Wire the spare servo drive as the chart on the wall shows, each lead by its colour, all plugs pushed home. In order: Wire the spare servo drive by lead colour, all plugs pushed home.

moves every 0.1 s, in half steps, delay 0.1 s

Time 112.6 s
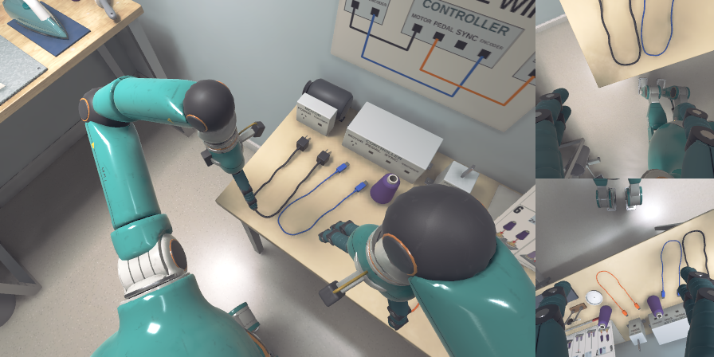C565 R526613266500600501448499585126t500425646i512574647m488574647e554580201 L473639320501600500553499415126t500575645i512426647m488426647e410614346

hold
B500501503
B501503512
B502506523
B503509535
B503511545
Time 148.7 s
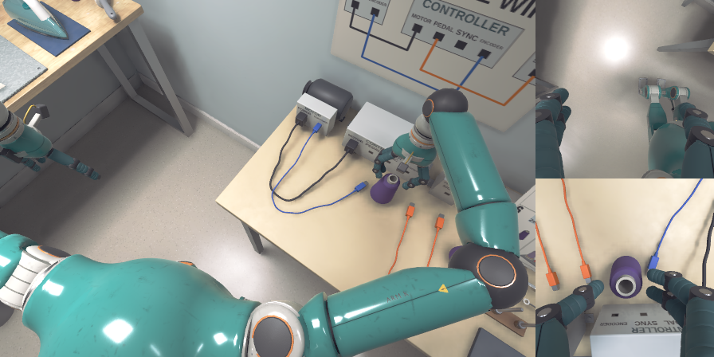C565 R569672332490598486420500559049t500467644i512533646m488533646e571616265 L374639328501600500597499477126t500575645i512426647m488426647e311614303

R500520500
R500510500t500492502
Rt500497500
Rt500499500m500501500
hold
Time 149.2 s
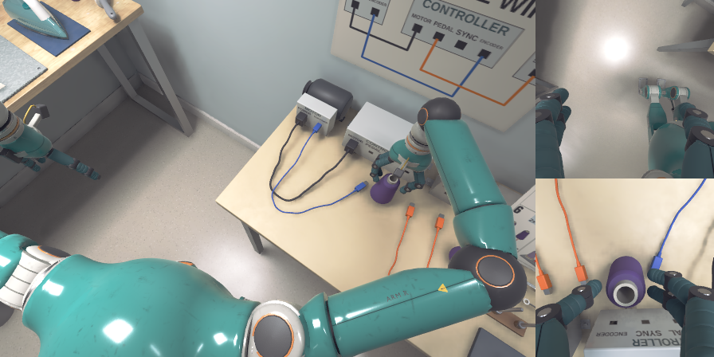C565 R569677332490599486420500560055t500463645i512535647m488535647e572617265 L374639328501600500597499477126t500575645i512426647m488426647e311614303

Rt500504500i500496500m500496500
Rt500505500i500495500m500495500
Rt500505500i500495500m500495500
Rt500505500i500495500m500495500
Rt500505500i500495500m500495500
Rt500505500i500495500m500495500
Rt500501500i500495500m500500499
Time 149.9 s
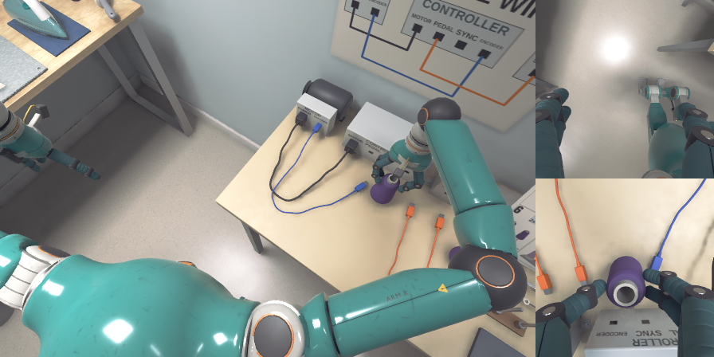C565 R569677332490599487420500560042t500470646i512528647m488530647e572617265 L374639328501600500597499477126t500575645i512426647m488426647e311614303

Rt500505499i500496499m500496499
Rt500512497i500492498m500491498
Rt500515496i500491497m500489498
Rt500511497i500493498m500492498
Rt500511497i500492498m500491498
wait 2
R499484498
R494468493
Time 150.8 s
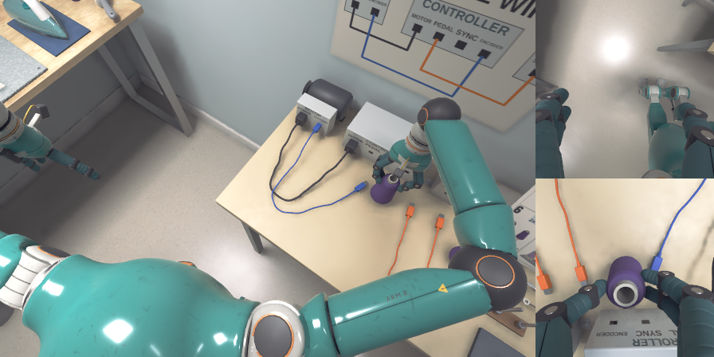C565 R569677331490599487420500560039t500472645i512527647m488528646e572617265 L374639328501600500597499477126t500575645i512426647m488426647e311614303

R475464472
R457472450
R443484433t500513497i500490498m500490498
R437494426t500515495i500489497m500488497
R434498423t500516495i500488497m500487497
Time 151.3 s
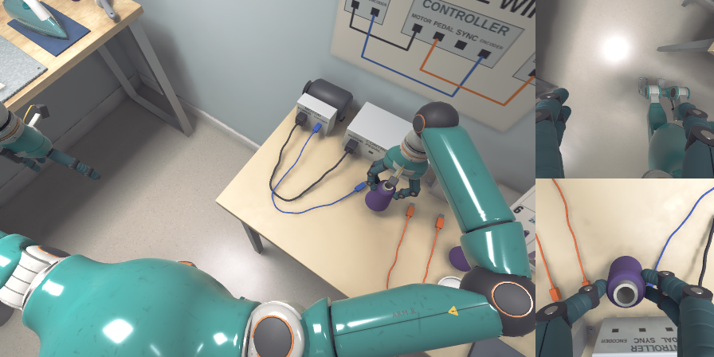C565 R561670322491599487420500559039t500472646i512527647m488528646e573615255 L374639328501600500597499477126t500575645i512426647m488426647e311614303

R434498423
R434500423
R437500424
R440500430
R445502437e497510461
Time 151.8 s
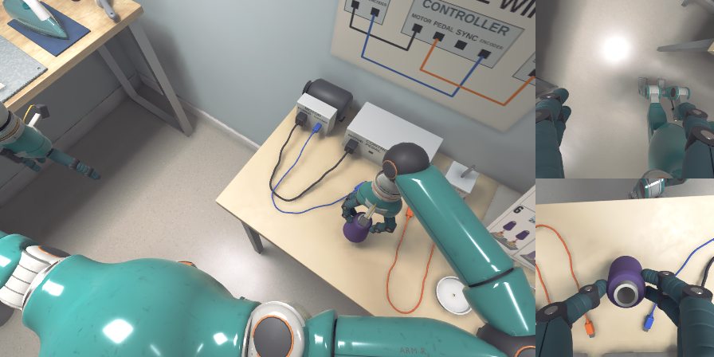C565 R544670301491599487420500559038t500472645i512527647m488528646e574615238 L374639328501600500597499477126t500575645i512426647m488426647e311614303

R460514453
R473526470
R487530485
R496526495
R500516500
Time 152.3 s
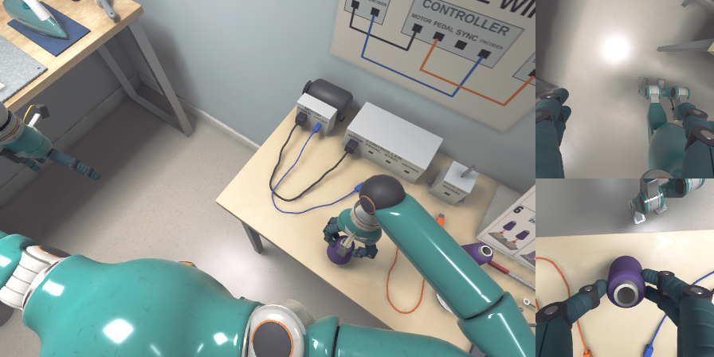C565 R534675290490599487420500559038t500472645i512527647m488528646e573617231 L374639328501600500597499477126t500575645i512426647m488426647e311614303

R500508500
hold
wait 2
R500502500t500508498i500494499m500493499
Rt500499500i500499500m500499500
Rt500499500i500502500m500502500
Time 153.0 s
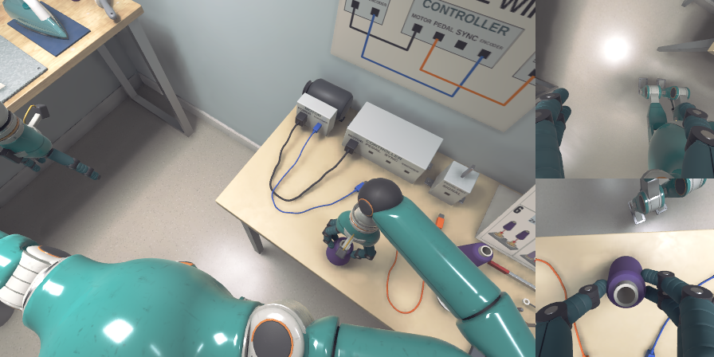C565 R534677290490599486420500559038t500472645i512527647m488528646e573617231 L374639328501600500597499477126t500575645i512426647m488426647e311614303

Rt500498500i500503500m500503500
Rt500497500i500504500m500504500
Rt500493500i500507500m500507500
Rm500504500
Rt500496500
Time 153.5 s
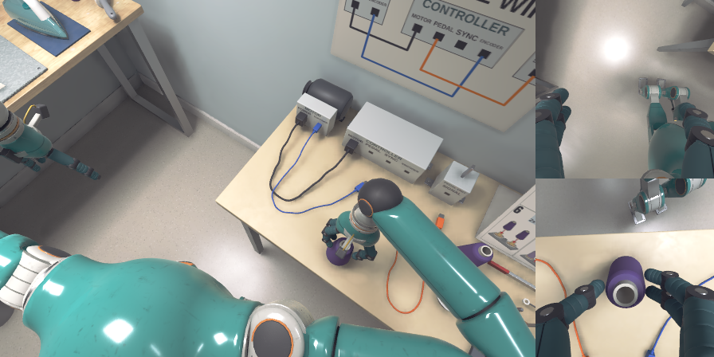C565 R534677290490599486420500560050t500466645i512532647m488534647e573617231 L374639328501600500597499477126t500575645i512426647m488426647e311614303

hold
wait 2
R500498500
R500488500
R500474500
R504456507
